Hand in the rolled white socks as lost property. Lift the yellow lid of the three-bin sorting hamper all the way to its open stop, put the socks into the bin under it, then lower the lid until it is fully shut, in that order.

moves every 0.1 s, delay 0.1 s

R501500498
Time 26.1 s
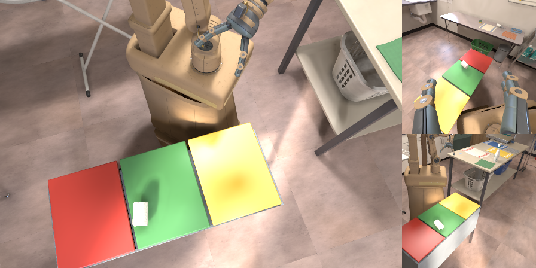C571 R508646349441550437423489563106t500437622i510562623m490562623e490623395

R503505499502499502500t500502501i500498501m500498501
R505512500504497504500t500506503i500495502m500495502
R509519501506494506500t500503500i500499500m500499500
R512526502508492508500t500509503i500493502m500493502
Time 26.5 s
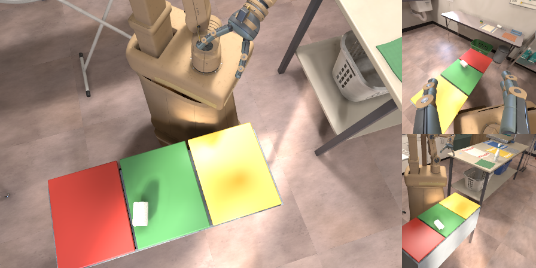C571 R509650350441549437422483560106t500440624i510560624m490560624e491622395

R514531503509491510500t500499498i500500499m500500499
R515533503509490510500t500501498i500498499m500498499
R516533503510489510500
R516534503510489510500t500502499i500498499m500498499
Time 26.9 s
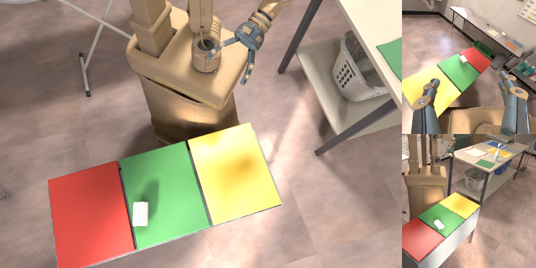C571 R516664351442548434419463545100t500442623i510557624m490557624e497621393

R515535503510490510500t500504499i500497499m500497499
R514535503511490510500t500504500i500496500m500496500
R514535503511489510500t500504500i500496500m500496500
R513535503510489510500t500503500i500496500m500496500
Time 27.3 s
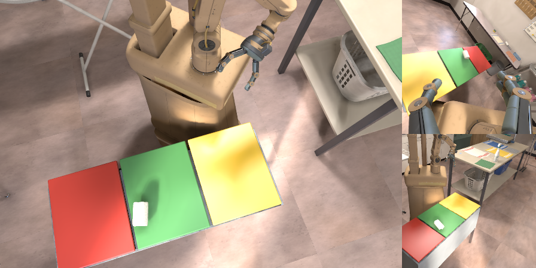C571 R522679353444548433421444526092t500447622i510553623m490553623e509621392

R513535503510490510500i500496500m500496500
R513535503510489510500t500503500i500496500m500496500
R513535503510489510500t500507500i500496500m500496500
R512535503509489510500t500503500i500495500m500495500
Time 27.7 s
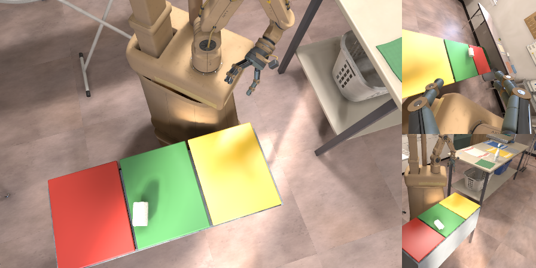C571 R528695355447548430430429504084t500450622i510549623m490549623e524625393

R512537503509489510500t500507500i500496500m500496500
R511538504510489510500t500502500i500495500m500495500
R511539505510488510500t500507500i500496500m500496500
R511540506509488509500t500507500i500495500m500495500
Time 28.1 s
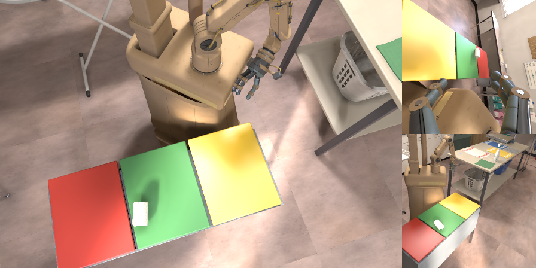C571 R533712357450548428444419484073t500456622i510543623m490543623e539634395

R511541506509488509500i500495500m500495500
R510542505509488509500t500501500i500495500m500495500
R509541504509488509500i500496500m500496500
R509540504510488509500t500501500
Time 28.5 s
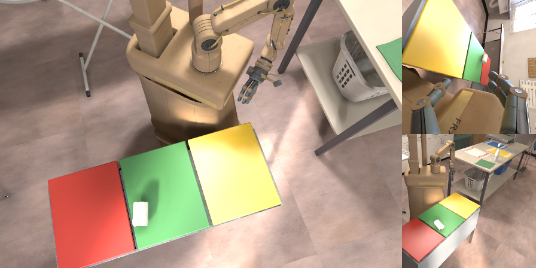C571 R538731360456550425462414465062t500461622i510538623m490538623e551649400

R510539502510488509500
R509538500509488510500t500504500i500496500m500496500
R509536499509487510500t500510499i500491499m500491499
R510535498510487509500t500501500i500499500m500499500
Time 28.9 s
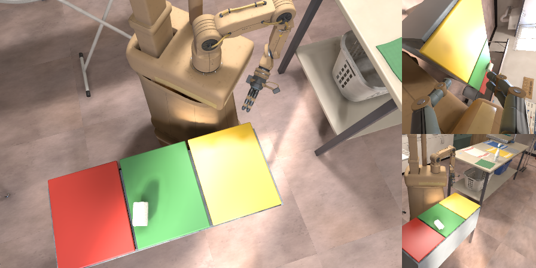C571 R542749361461553424484416449057t500464622i510535623m490535623e557664402

R510535497510488509500t500498500i500503500m500503500
R509536496509488509500
R509538495508488509500
R508539495507489508500
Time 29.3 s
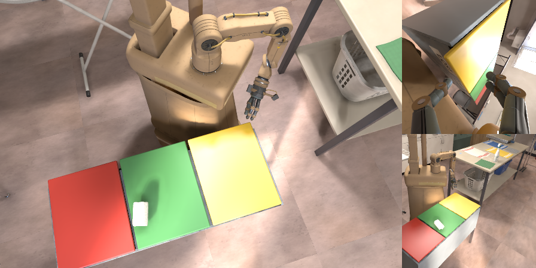C571 R547765360467558425508423437057t500464622i510535623m490535623e559678401

R505534496505492505500
R502527497504496502500
R501517498502498501500
R500506499501499500500
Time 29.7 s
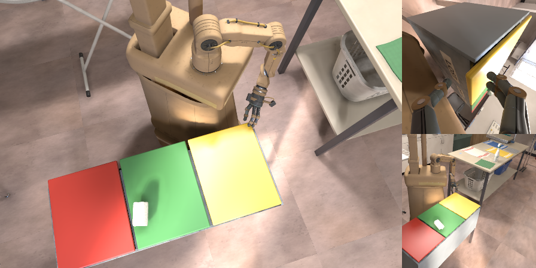C571 R548779358469560426520428434058t500463622i510536623m490536623e558692399

hold
hold
R500500498
R497501491
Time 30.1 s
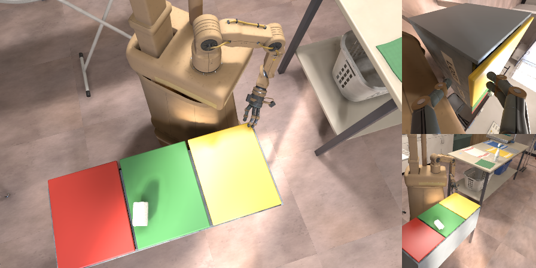C571 R548780358470560426520428433058t500463622i510536623m490536623e558693399

R494502483
R493502480
R493502479
R493500480500500500500
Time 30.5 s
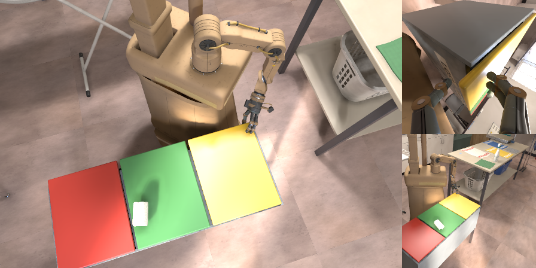C571 R546781351470560426520428433058t500463622i510536623m490536623e558693394

R493497481
R495490487501501501500
R498481493501502502500
R500470495501502503500
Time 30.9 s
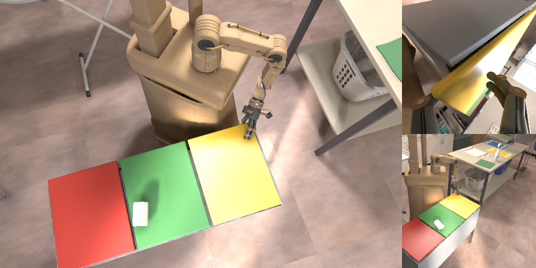C571 R543778344468561428520429432059t500462622i510536623m490536623e558691386

R501460494502502503500
R502453491502502503500t500503500
R503449488502502503500t500504500
R504448485502502503500
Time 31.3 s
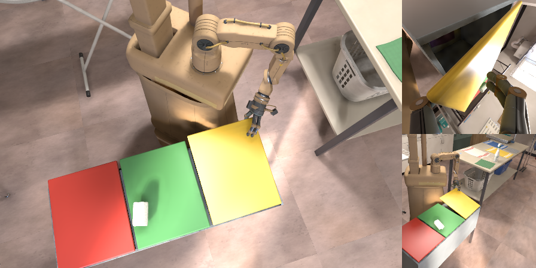C571 R544759342464562430521433429061t500461622i510536623m490536623e559674383

R504448482t500504500
R505449479t500504501
R506451477500500501500t500504501
R507453474500500500500t500504501
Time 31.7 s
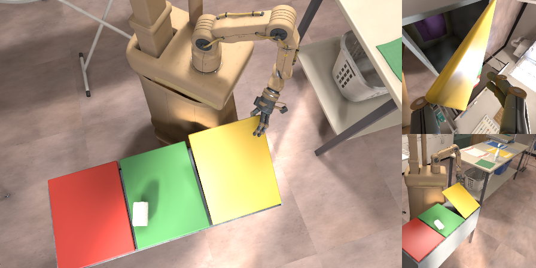C571 R546737334463563432521435427059t500462622i510536623m490536623e551652378

R508455471499499499500
R509457468498498498500t500504500
R509458466497497497500
R510461464497496496500
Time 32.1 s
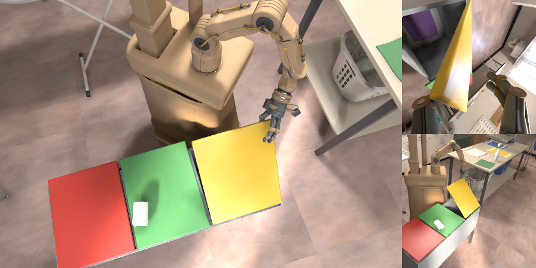C571 R549717321466564431520434428059t500462623i510536623m490536623e540639375

R510464461496496495500
R511466459495495494500
R512469458495494494500
R512472456495493493500
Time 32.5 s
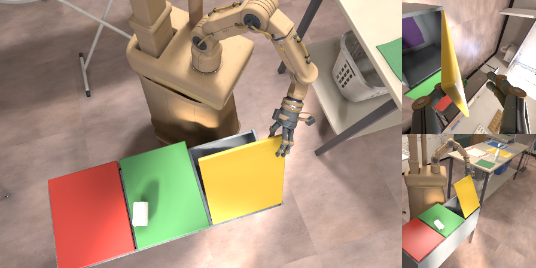C571 R554701304476563426519429433059t500463623i510536623m490536623e533634372

R512475454494493492500t500505499
R513479452493492492500
R514483452493491492500
R513487455493491491500
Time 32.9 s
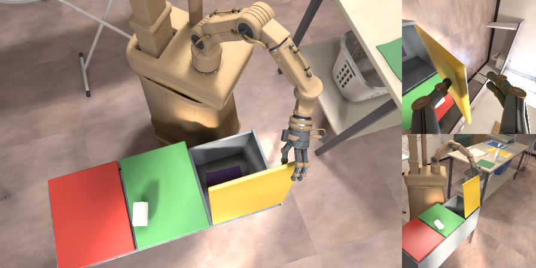C571 R559690284491559420517421441058t500464622i510536623m490536623e530636365

R512491460493492492500
R510495466494493493500
R509498472495493494500t500503500
R507499479496495496500t500502500
